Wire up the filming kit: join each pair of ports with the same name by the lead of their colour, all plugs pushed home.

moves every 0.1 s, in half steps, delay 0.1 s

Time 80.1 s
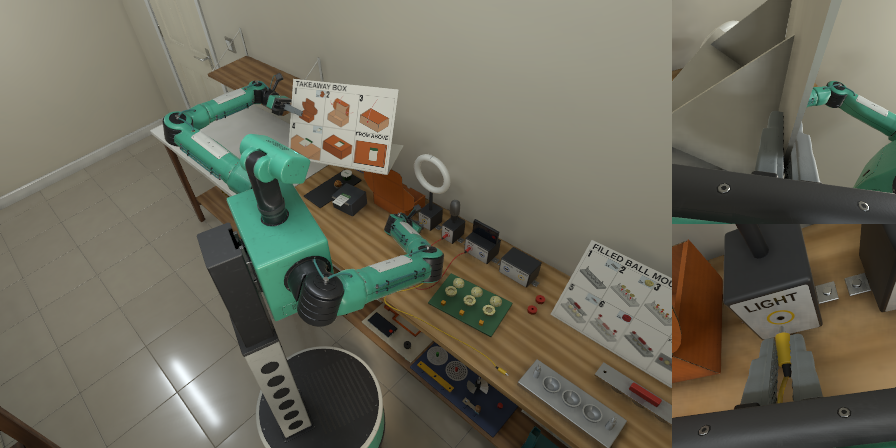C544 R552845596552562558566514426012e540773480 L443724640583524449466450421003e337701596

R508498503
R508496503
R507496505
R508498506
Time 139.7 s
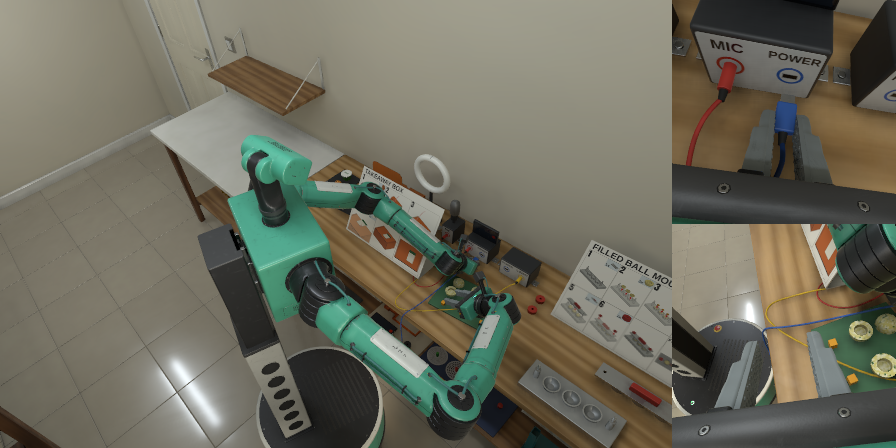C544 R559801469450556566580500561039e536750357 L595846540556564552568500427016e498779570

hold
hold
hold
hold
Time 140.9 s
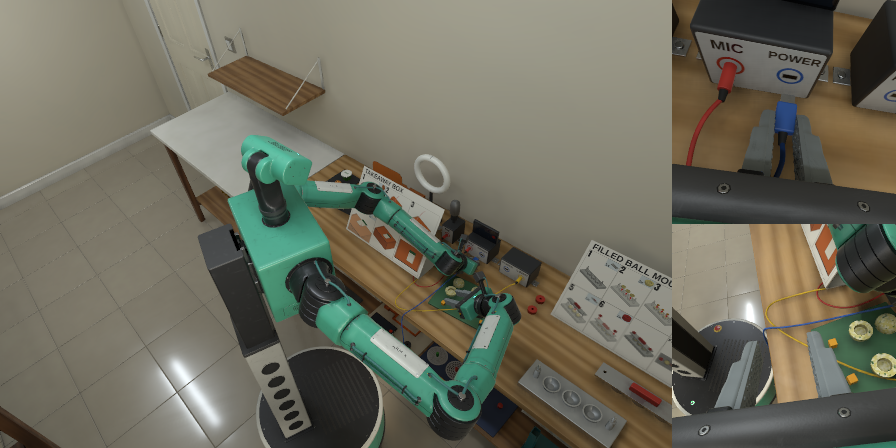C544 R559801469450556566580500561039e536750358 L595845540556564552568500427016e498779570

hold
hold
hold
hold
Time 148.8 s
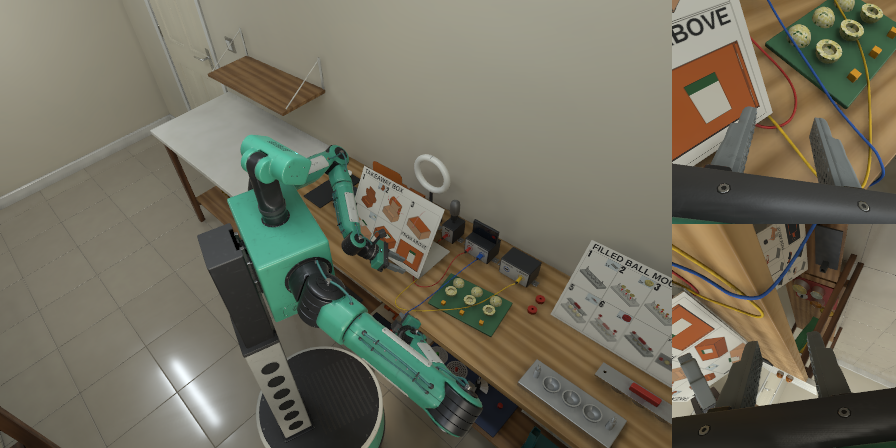C544 R516847479487559580432553449039e538758362 L525831529580559492490500400049e467767618

R470560498479554534500 L399520512500532497500e407500549
R474564499480558532500 L413518509500528497500e398510543
R478566499484562530497 L435512508501520498500e411512533
R483564500487566525500 L465506505500510500500e450506516
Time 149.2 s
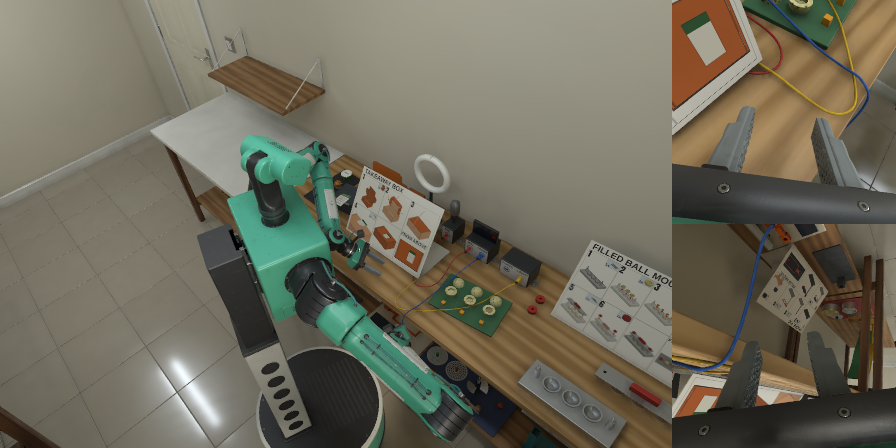C544 R511861479502569572406526478039e535772365 L505835532578557475470500405049e448767628

R488568499489570522500 L487502501500504500500
R496568499493570520500
R497570500497572518500e439590523
R500570503500574514500e438588529
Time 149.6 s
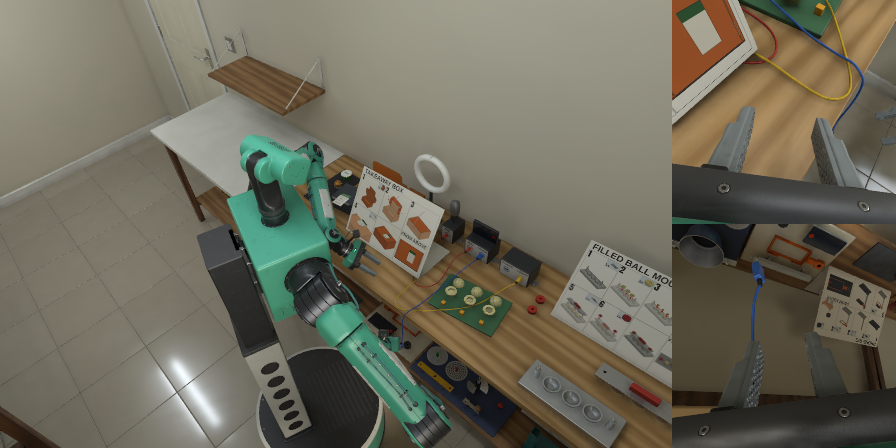C544 R509876479524576561404510526036e524790367 L503836532577557473467500406049e441768630

R502568504504574512500e431584535
R507556505507564507500e438568532
R506542502507548505500
R504524501503526502500
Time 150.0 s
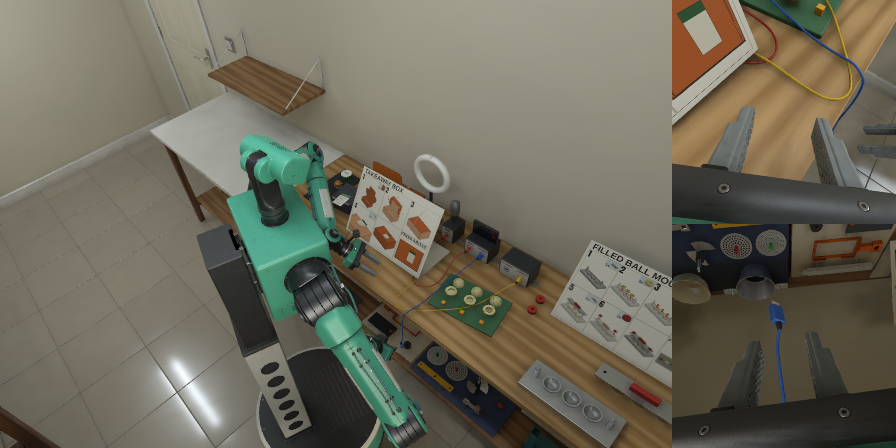C544 R510889480545577546427501569036e511807373 L503836532577557473467500406049e441768630

hold
R502498501500502497500
R500498500
hold
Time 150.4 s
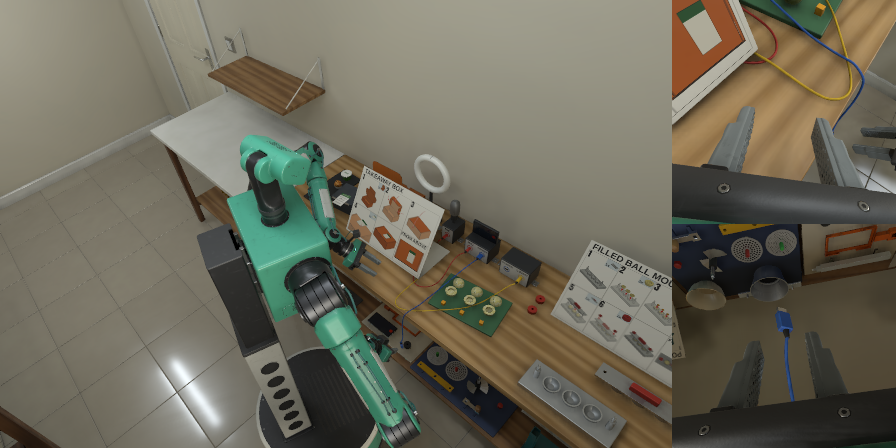C544 R510891480548576543433500574036e507811375 L503836532577557473467500406049e441768630

hold
hold
R504504505501512498500
R506512512503524495500
R508516516505532493500
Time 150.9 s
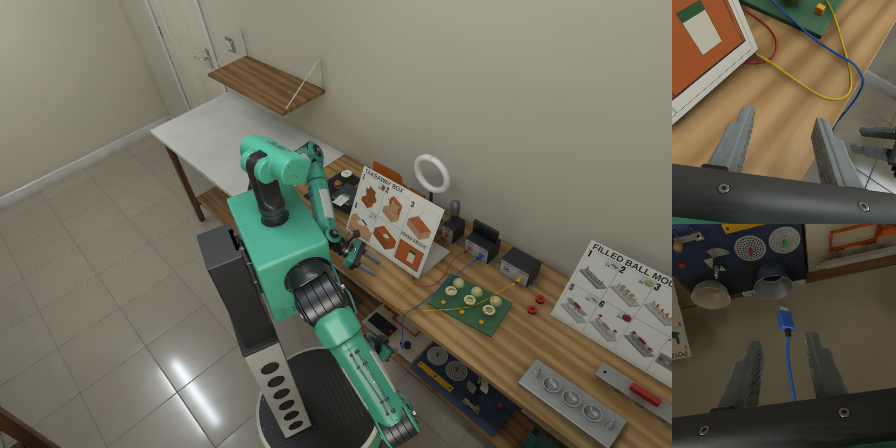C544 R511893481553575540439500580036e504814377 L503836532577557473467500406049e441768630

R510516517503536492497e464542543
R510518517503538492500e464540548
R510518517503538492500e463540550
R508518516503536492500
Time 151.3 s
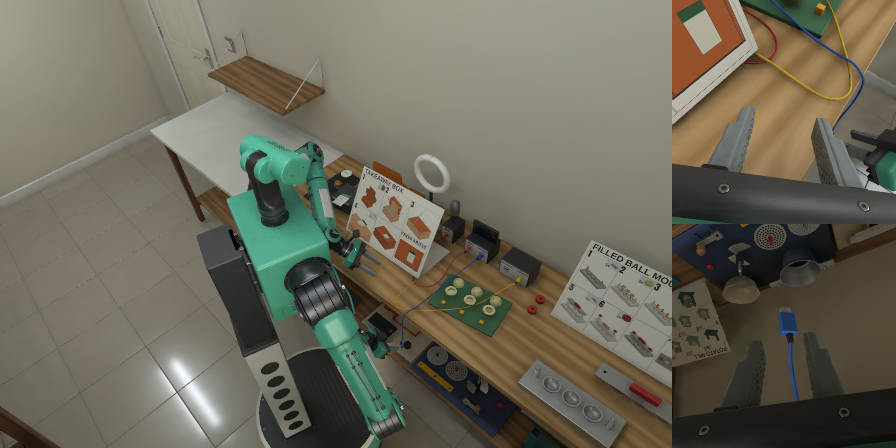C544 R513896484564572528460501591033e498820384 L503836532577557473467500406049e441768630

R508518516505536493500
R510518514505538493500
R511516512503536492500
R515516510502526494500
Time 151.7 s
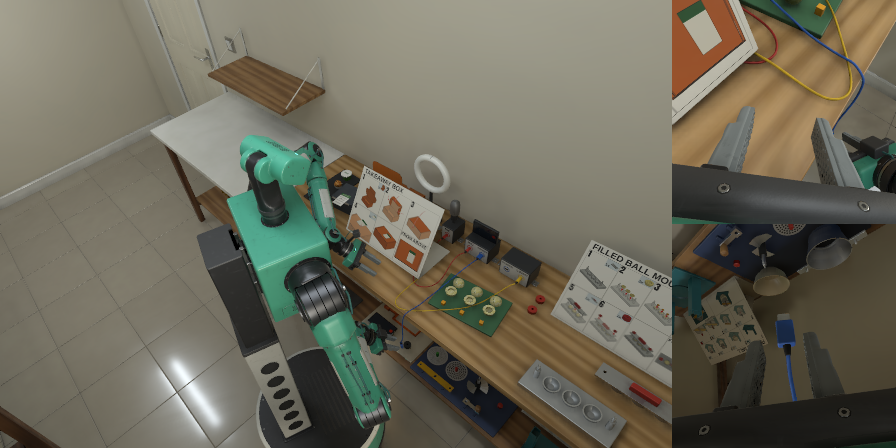C544 R515900488573568511486499599033e489828395 L503836532577557473467500406049e441768630

R521518508502516497497
R527518504501508498500e509502521
R526514501
R516506499
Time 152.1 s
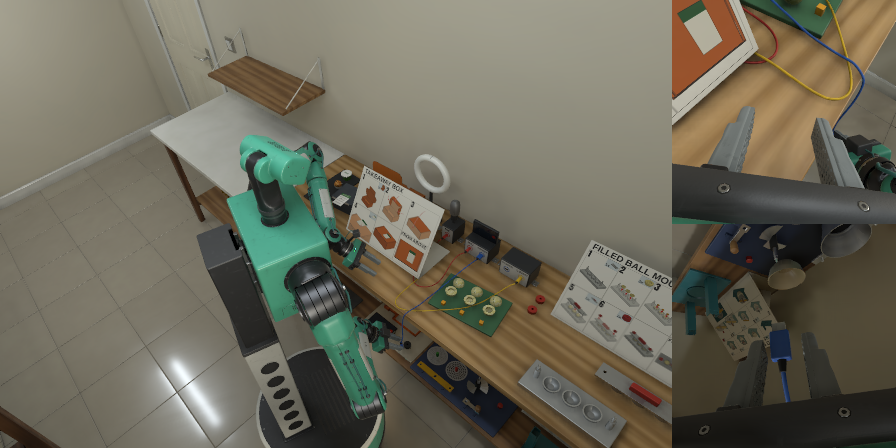C544 R520904489575566504497498600030e486830403 L503836532577557473467500406049e441768630

R506502499
hold
R498498499500500500470
hold
hold
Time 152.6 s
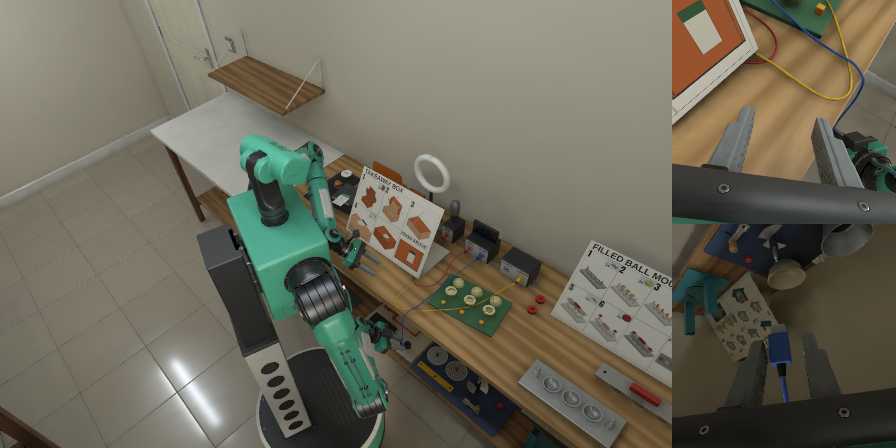C544 R522905489575566504496498600026e487830403 L503836532577557473467500406049e441768630

hold
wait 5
R501498498
hold
hold
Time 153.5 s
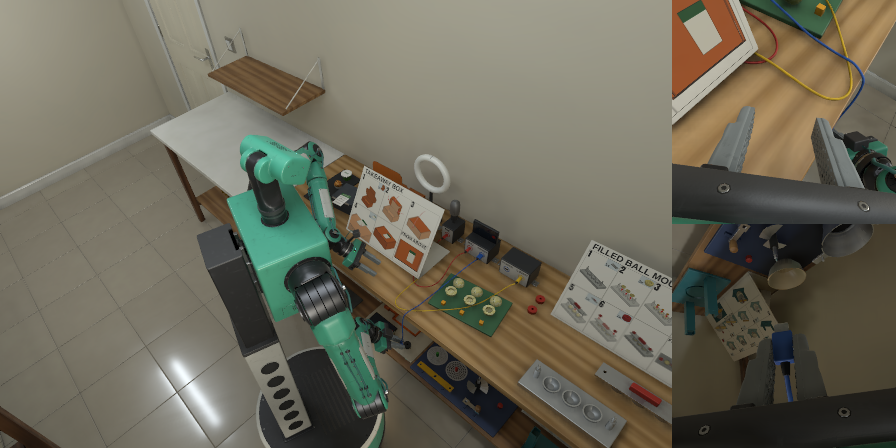C544 R522905489575566504496498600016e487830403 L503836532577557473467500406049e441768630

hold
R493490493490488500500
R486480488480474501500
R479466481467460501500
R476452478458448500500e545474461
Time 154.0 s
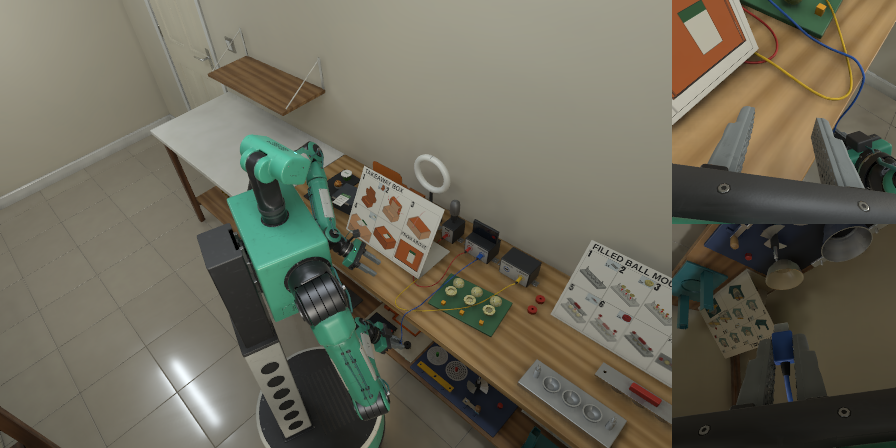C544 R520903488575566506487506599016e489829401 L503836532577557473467500406049e441768630

R477442477455444498500e555468460
R481438479456444496500e557466464
R484434481455442495500
R487430484455442495500
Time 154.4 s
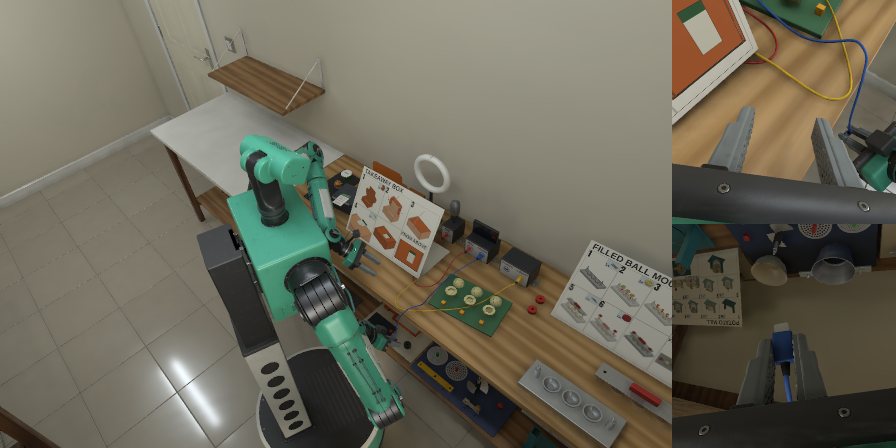C544 R516891484571569513451535580016e500823392 L503836532577557473467500406049e441768630

R492426490457442492500
R499422494458440490500e564458489
R506418499456440489500e571456496
R512414504456440486500e572454502
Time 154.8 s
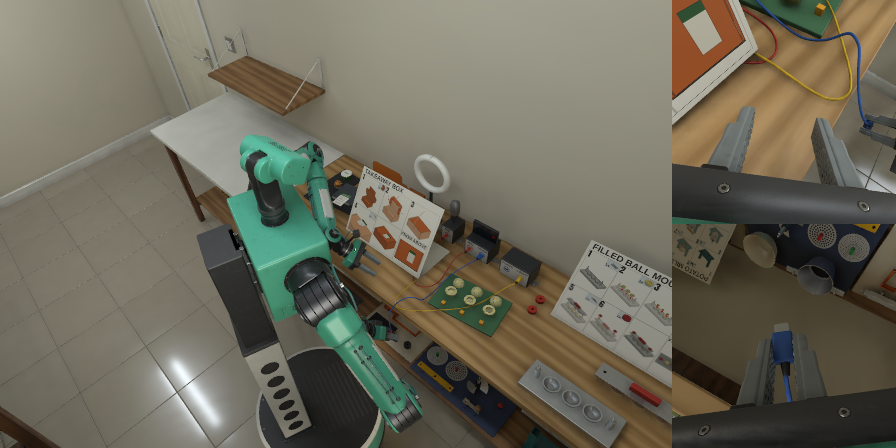C544 R514876481567571521427558537016e512815387 L503836532577557473467500406049e441768630

R520414509459442486500e570450508
R526410516459442486500e573444515
R534404521458440483500e577438520
R541400529459440481500e580432525
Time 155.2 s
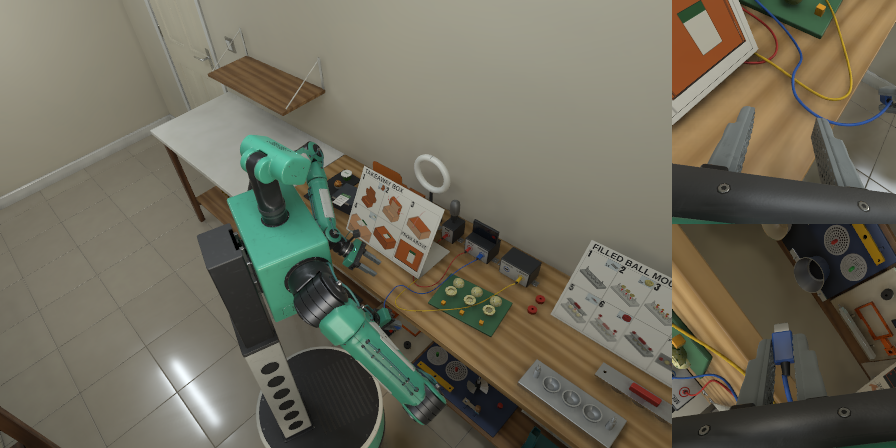C544 R518857483564572527429568485016e527804388 L503836532577557473467500406049e441768630

R551398536462442481500e580422529
R559392541462440478500e580408532
R564394545465442477500e574400530
R567396547467446477500e566394527
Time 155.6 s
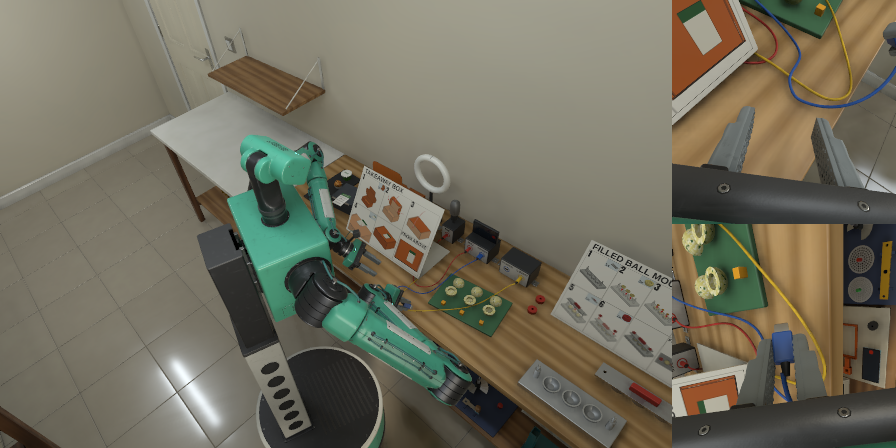C544 R528836491560572534456565438016e544787394 L503836532577557473467500406049e441768630

R573396549467448477500
R576400551470450476500
R578404552473454476500
R582406553474456477500
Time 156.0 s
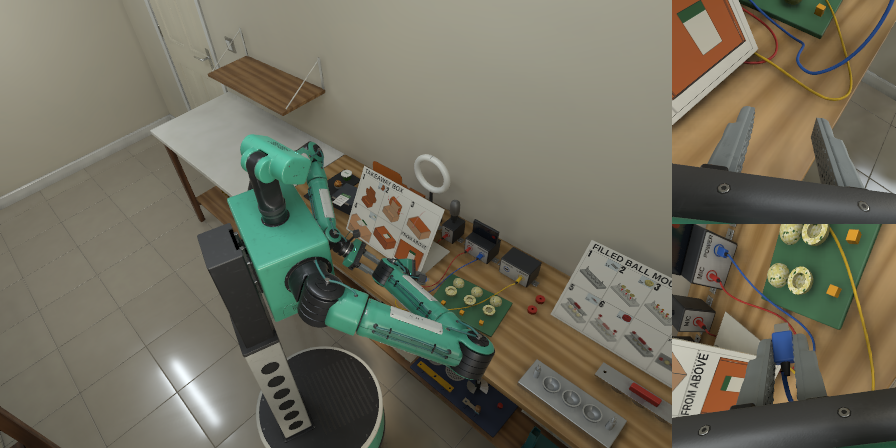C544 R544814502558571539495551414016e556765400 L503836532577557473467500406049e441768630

R586408551476456476500
R594412551477456474500
R595420550477458474500
R602428550475458473500e505420513 Le502498501
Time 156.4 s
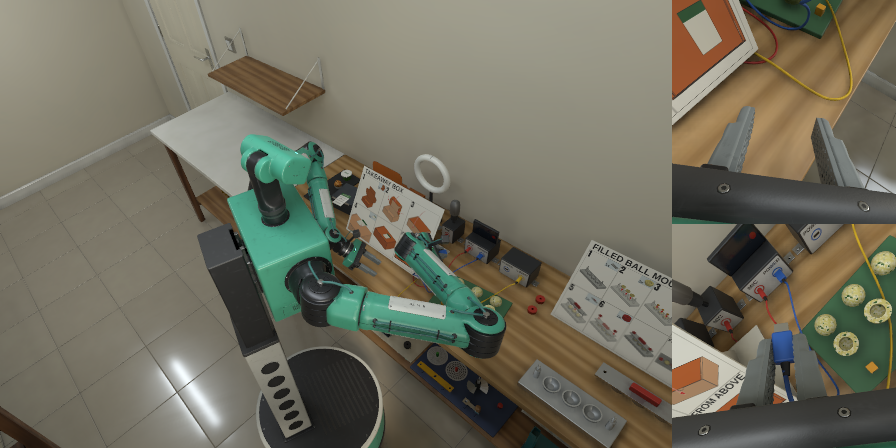C544 R562795513557569545531532411016e561744402 L503836532577557473467500406049e441768630

R610444546476456471500e502432514
R619464540477458469500
R619504525484470477500
R612544511492484487500
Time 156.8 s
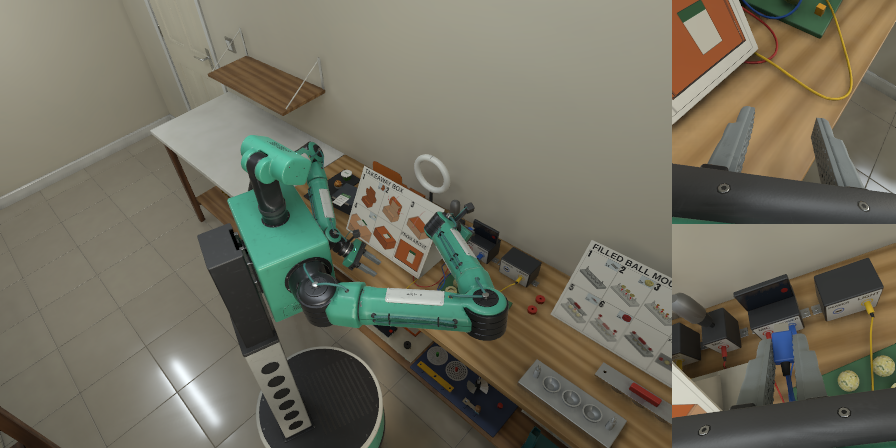C544 R586783523556566551562508422016e562730404 L503836532577557473467500406049e441769630

R593584497497492493500
R571608489
R552624485
R539634483
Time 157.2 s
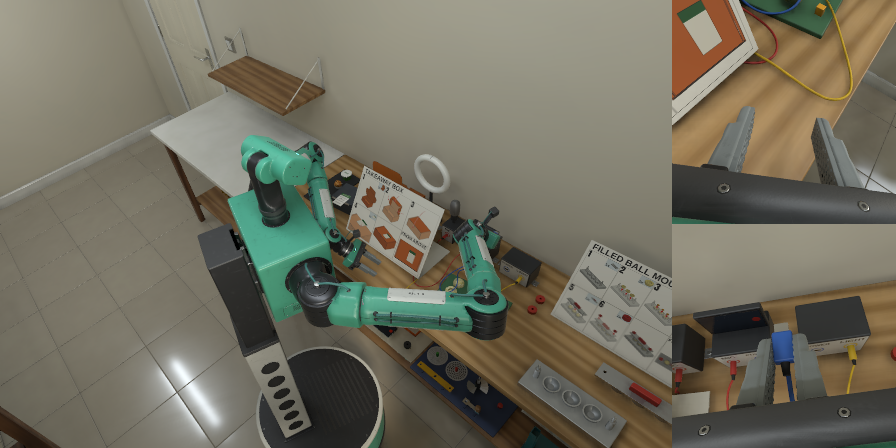C544 R609800524556564553568501427016e562740408 L503836532577557473467500406049e441769630

R529634484
R519632484
R512624486
R506606492
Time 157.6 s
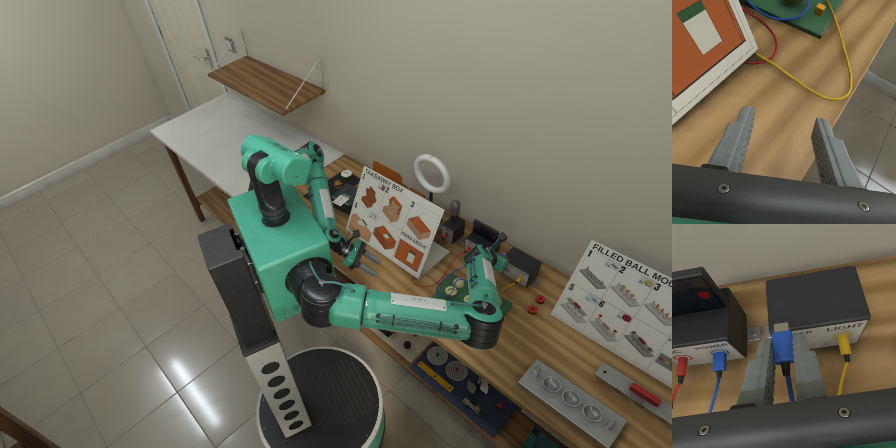C544 R615824521556564553568500427016e562752410 L503836532577557473467500406049e441769630

R506588499
R504570508
R501540506
R499512502
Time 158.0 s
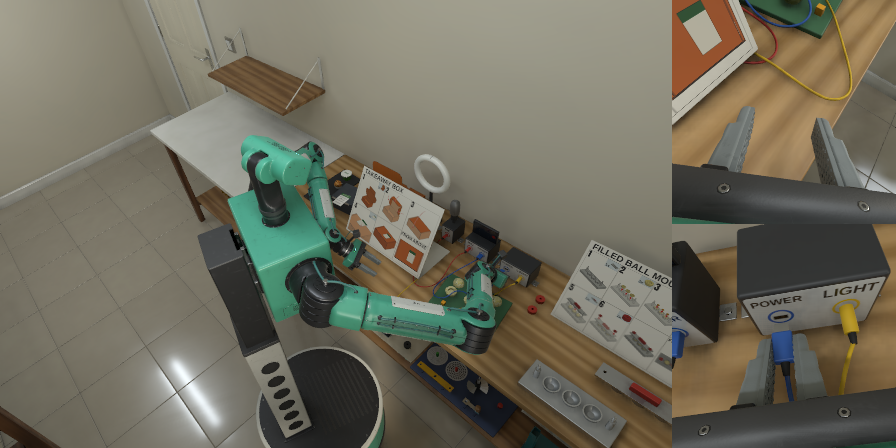C544 R617844521556564553568500427016e559765415 L503836532577557473467500406049e441769630

hold
hold
hold
R502500501
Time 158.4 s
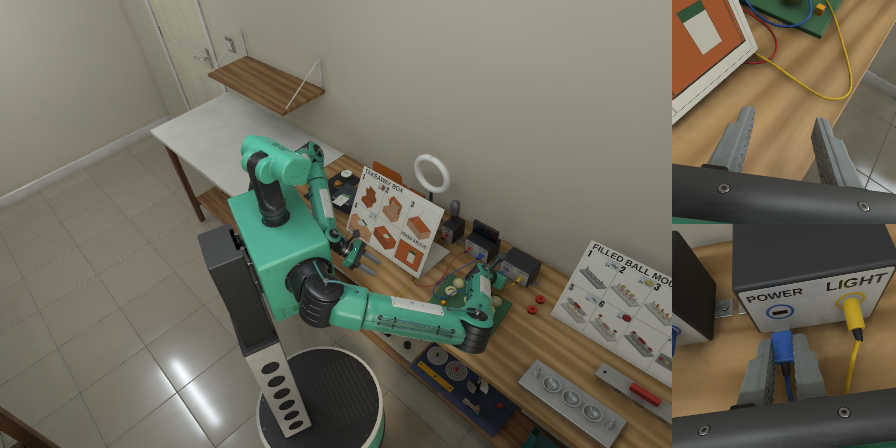C544 R618845522556564553568500427016e559766416 L503836532577557473467500406049e441769630

R505502503501502498500
R505500506
R505498506
R507496507
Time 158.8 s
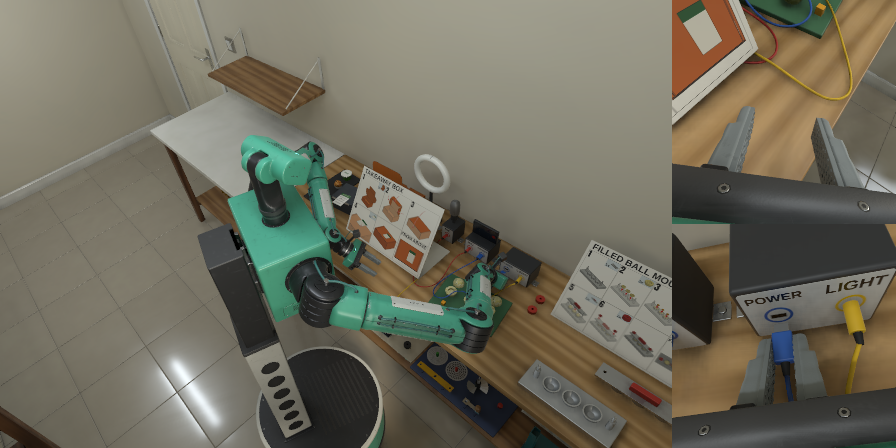C544 R619846523557563552567500426016e559767417 L503836532577557473467500406049e441769630

R507498507
R507498507
R507500507
R509500509
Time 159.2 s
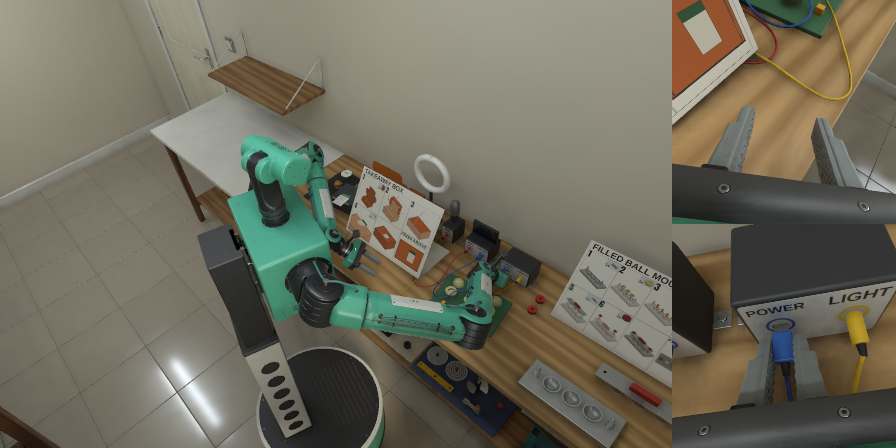C544 R620846524557563552568500426016e559767419 L503836532577557473467500406049e441769630

R512502511 L500500500
R514502512
R515502513
R514502512
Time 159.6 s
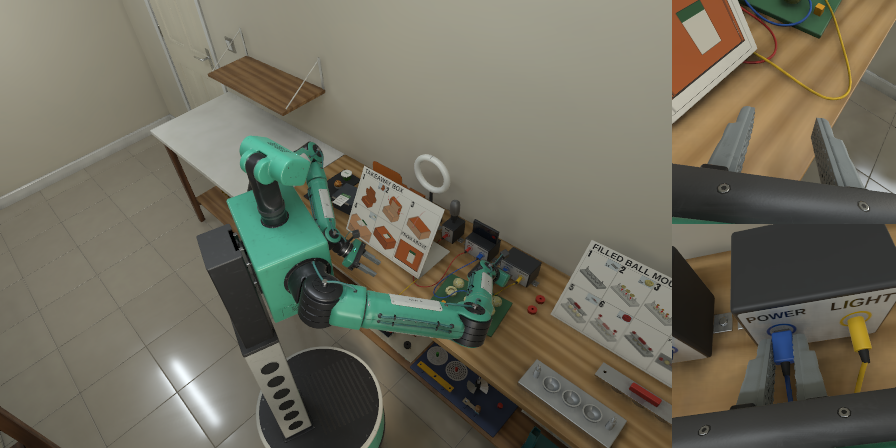C544 R621846525557563553568500426016e559767421 L503836532577557473467500406049e441768630

R500500500
hold
hold
hold
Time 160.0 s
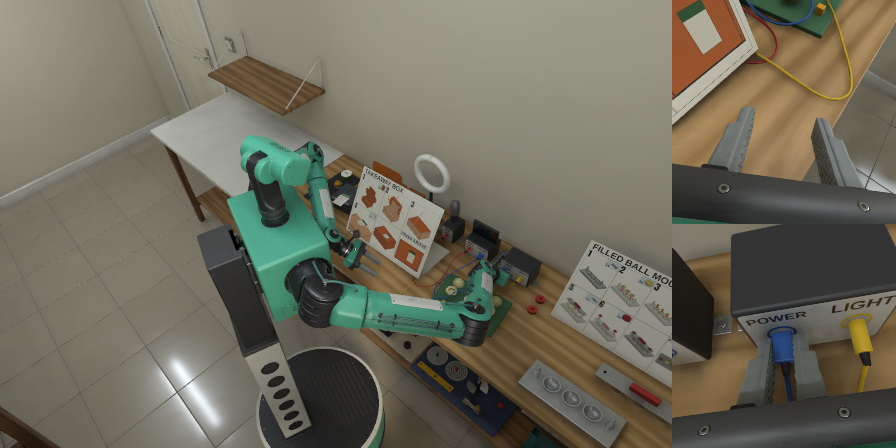C544 R622846525557563552567500426016e559767421 L503836532577557473467500406049e441768630

hold
hold
R497500500
R497500498
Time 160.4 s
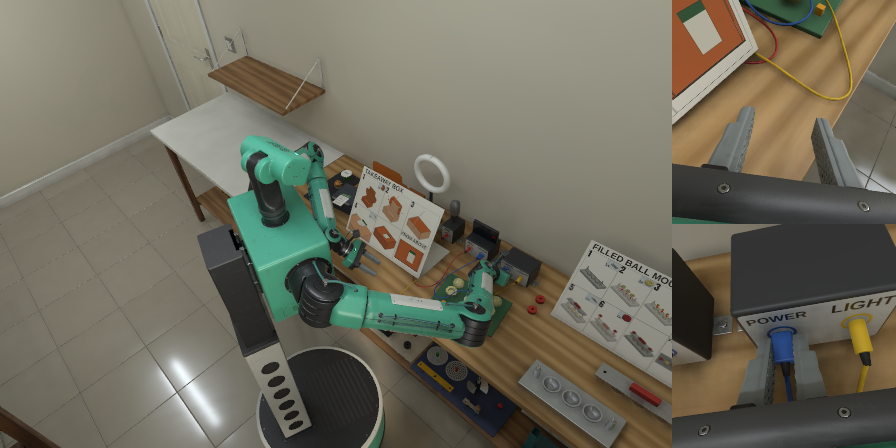C544 R622846525557563552567500426016e559767421 L503836532577557473467500406049e441769630

hold
hold
hold
R495500497500500500517
hold
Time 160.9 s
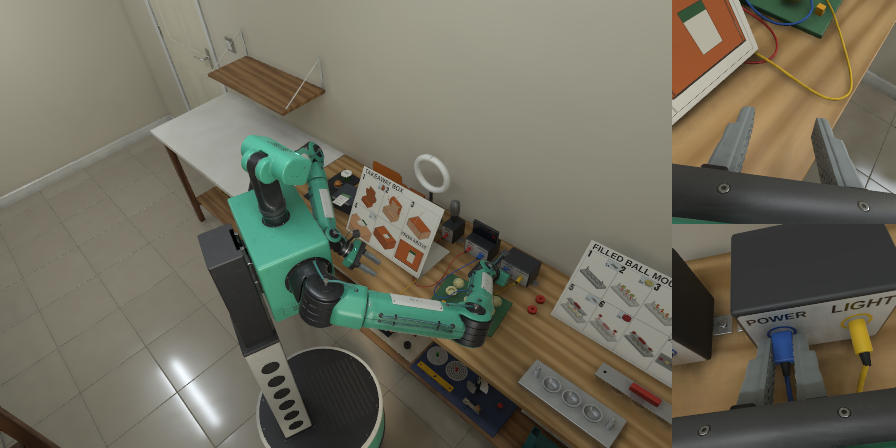C544 R622846525557563552567500426016e559767421 L503836532577557473467500406049e441769630

R497500498
hold
R492488494
R480470483
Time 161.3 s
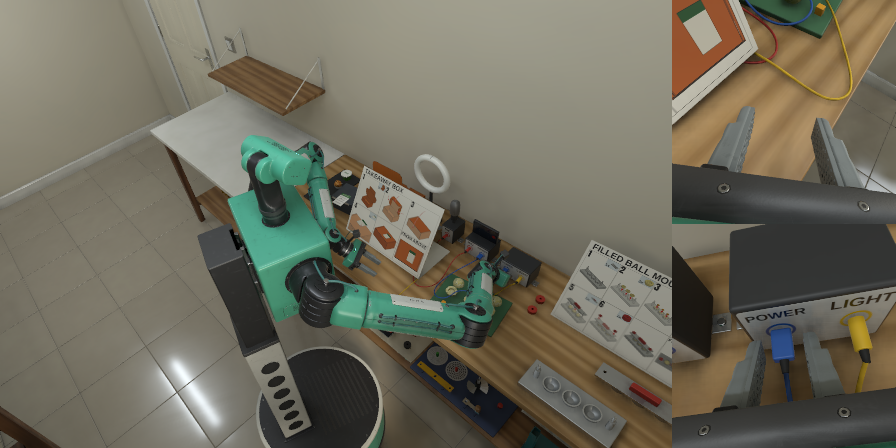C544 R621846525557563552567500426033e559767420 L503836532577557473467500406049e441769630

R466448469500498500500
R452428457501496498503
R445420449502494497508
R441418449502490497500
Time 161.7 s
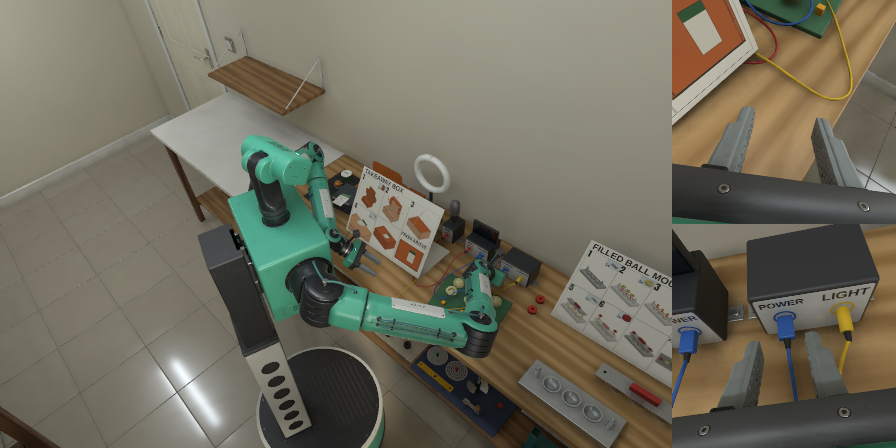C544 R613835518557562554569500427041e560762410 L503836532577557473467500406049e441769630

R440418450503488495506
R440418450505488496500
R446428455505488496503
R456442462504490498500
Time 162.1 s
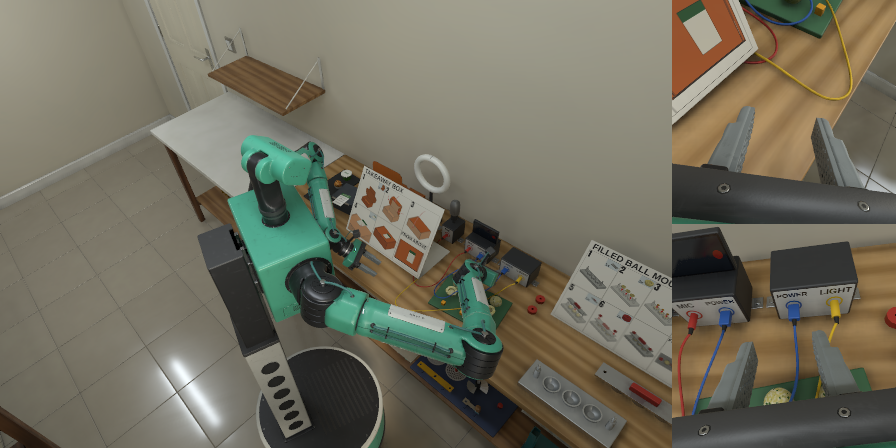C544 R600816506554559561575500434050e556750388 L503836532577557473467500406049e441769630

R470460476501492498500
R487482491501496498500
hold
R497500500
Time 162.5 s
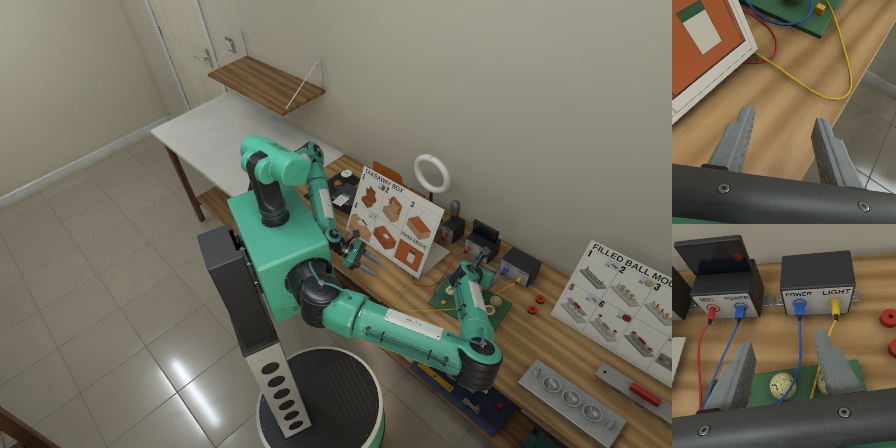C544 R596811503552558563577500436050e554748383 L503836532577557473467500406049e441768630

hold
R506504502500502500497
R525520506500504500500
R549538510501506498494
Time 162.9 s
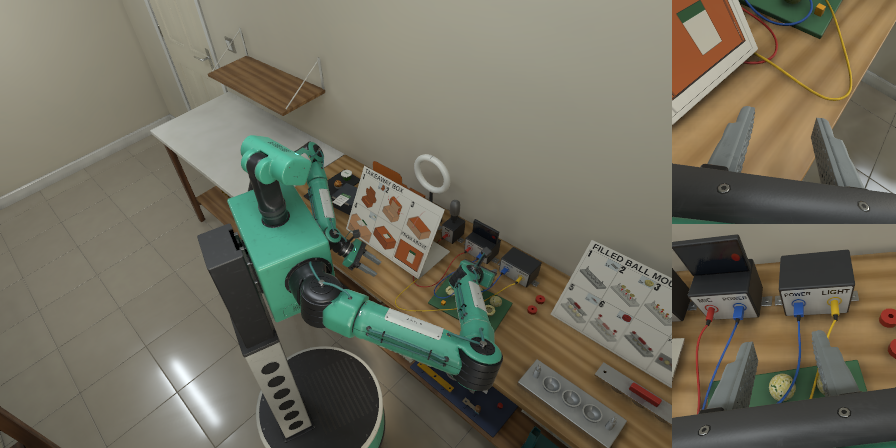C544 R597812504553558562576500436047e554748383 L503836532577557473467500406049e441768630

R567552513502510497500
R576560514504512498494
R578564514503512500500
R577562515501512498495
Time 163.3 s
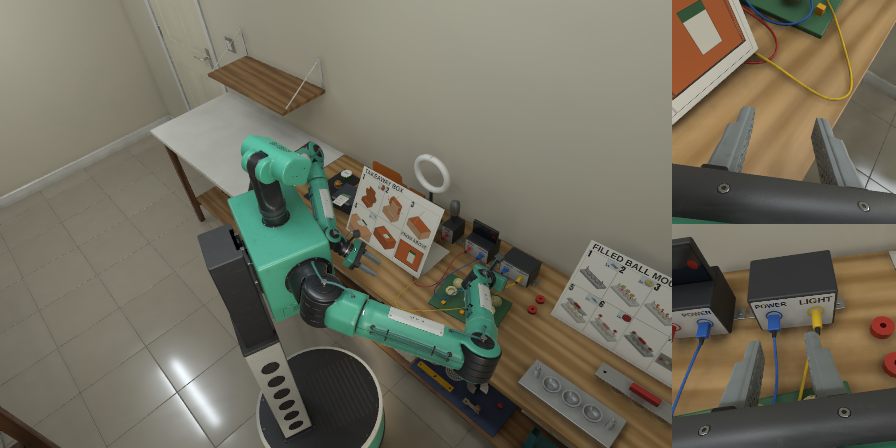C544 R615826507558556559571501430035e556758393 L503836532577557473467500406049e441769630

R575562516502510497500
R563560518502508497500
R545556519
R528546520
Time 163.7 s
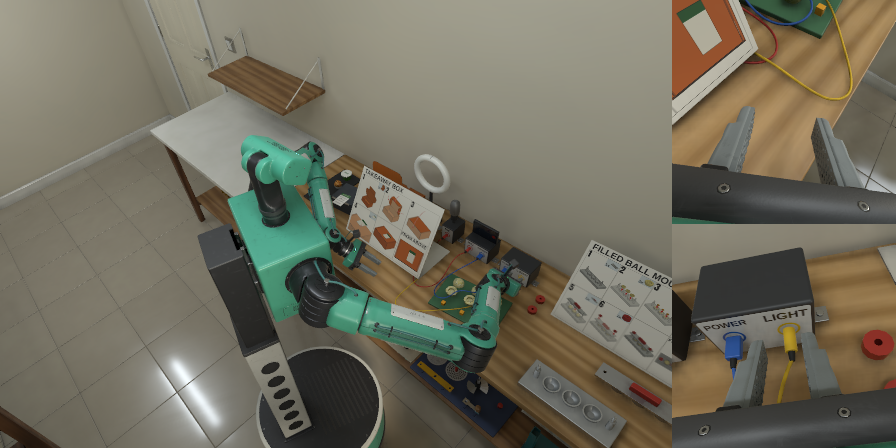C544 R627838511562555556567500426030e557765403 L503836532577557473467500406049e441769630

R517538517
R512526511500502500497
R504512505
hold
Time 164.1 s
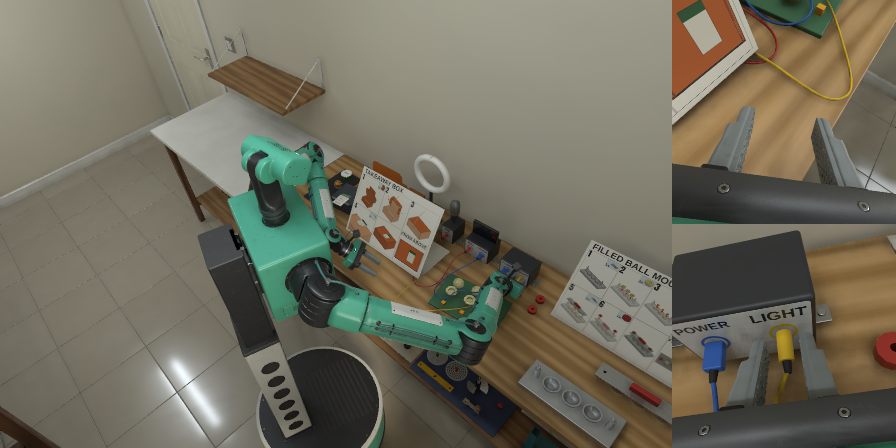C544 R631845514562555556567500425027e557772411 L503836532577557473467500406049e441769630

hold
R500498497500500500473
hold
R497498500
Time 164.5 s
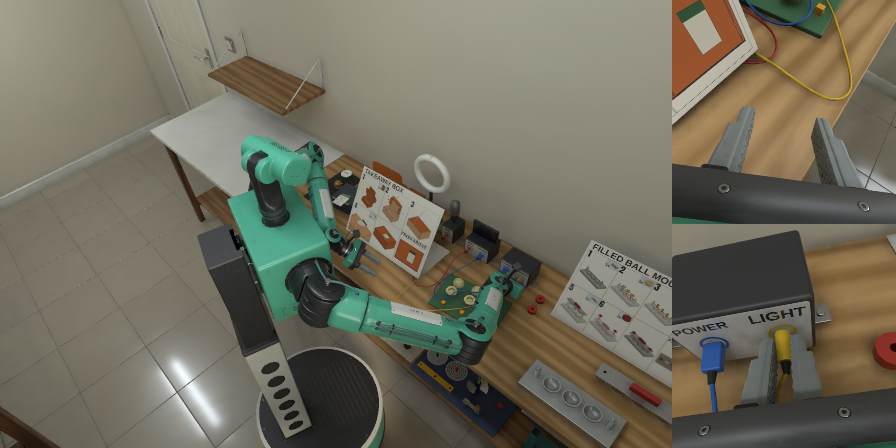C544 R631845514562555556567500425012e556772411 L503836532577557473467500406049e441769630

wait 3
R497498500499498502500
R499498502495498504500
R499498502493498507500
R499498502491500509500
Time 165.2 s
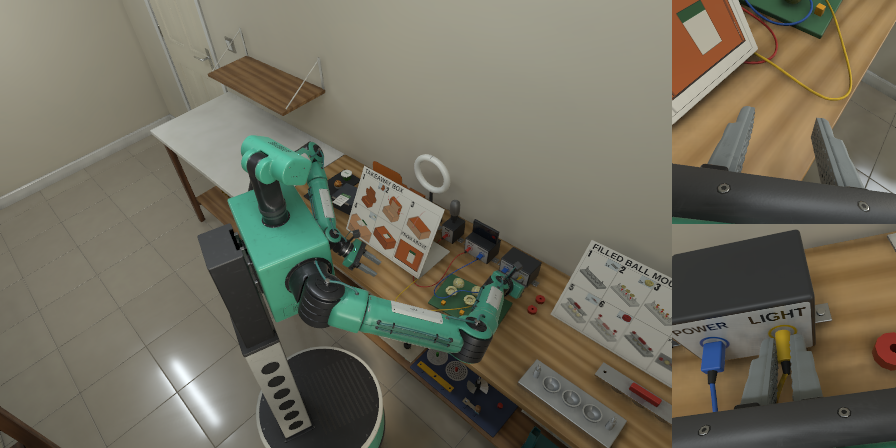C544 R631845514561557555567500426012e558767413 L503836532577557473467500406049e441769630

R502498504494500508500
R504500505
R507500507
R510500510
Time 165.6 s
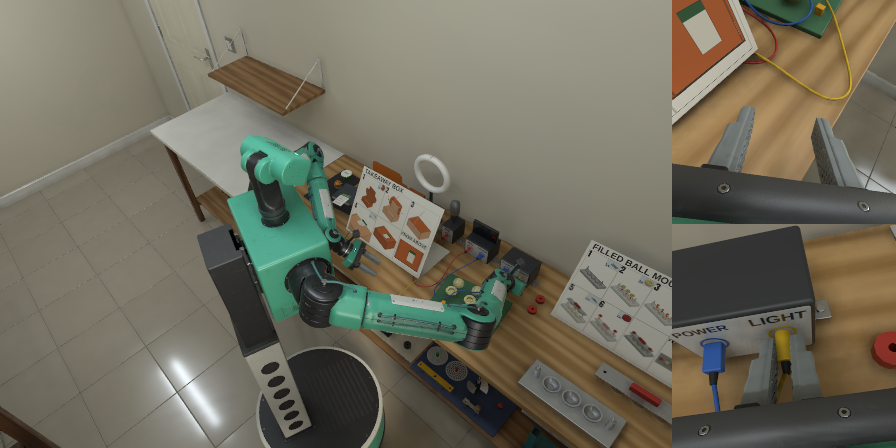C544 R631845514558562553567500426012e560762416 L503836532577557473467500406049e441769630

R514500512
R517500514
R500500500500500500500
R500500500501500498500
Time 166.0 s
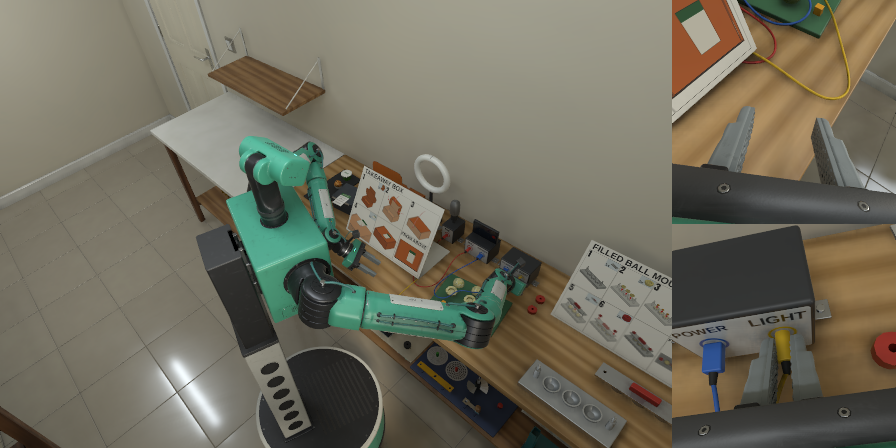C544 R631845514558563553567500426012e560762417 L502836532577557473467500406049e441768630

hold
hold
hold
hold
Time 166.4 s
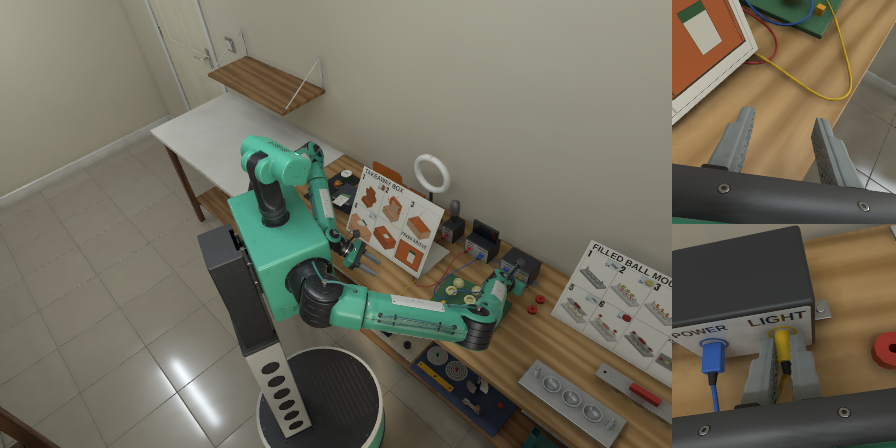C544 R631845514558562553567500426012e560762416 L503836532577557473467500406049e441768630

R500498503
R499498502
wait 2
R497498500501500498517
hold
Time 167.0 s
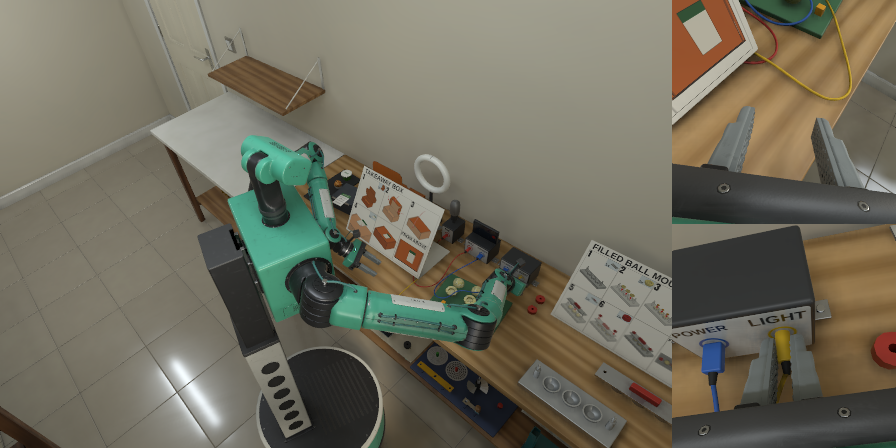C544 R631845514558562553567500426012e560762416 L503836532577557473467500406049e441769630

R497498500500500500500
hold
R493486493
R481470482
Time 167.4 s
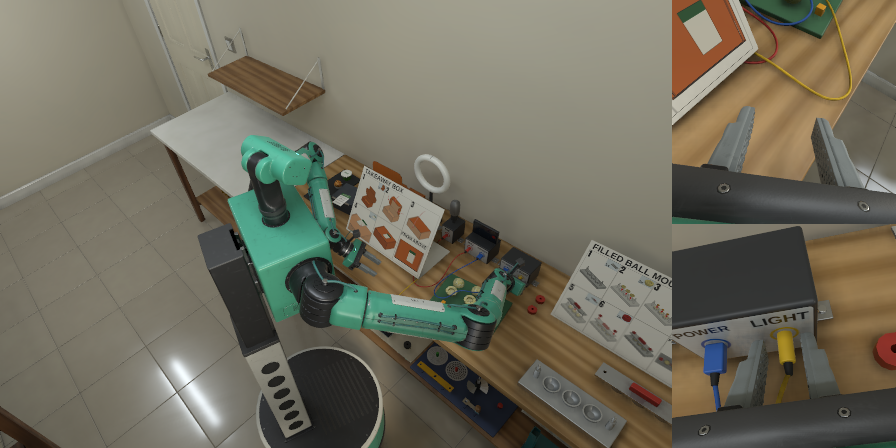C544 R631845514558562553567500426029e560763416 L503836532577557473467500406049e441769630

R465448470500498500503
R446432462501496498500
R432422462502492497507
R424422466502486497500
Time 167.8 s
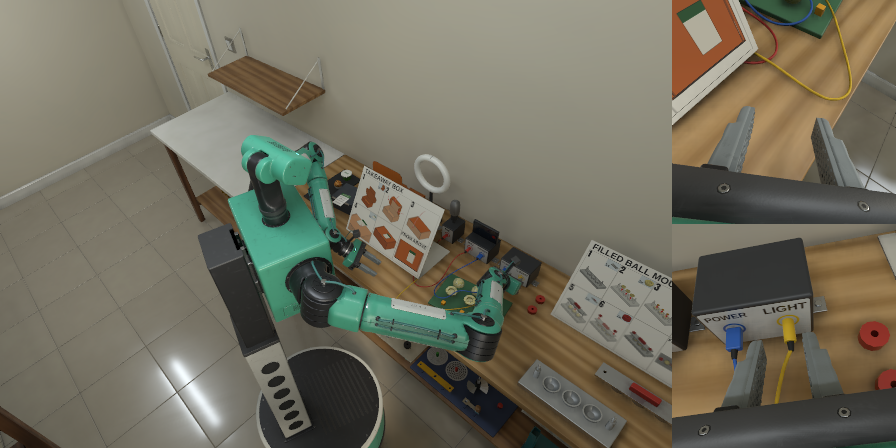C544 R621831507557561555569500428039e559754400 L503836532577557473467500406049e441769630

R422422472504484498507
R419424472504484498500
R427432475504486498504
R441446480502488497500
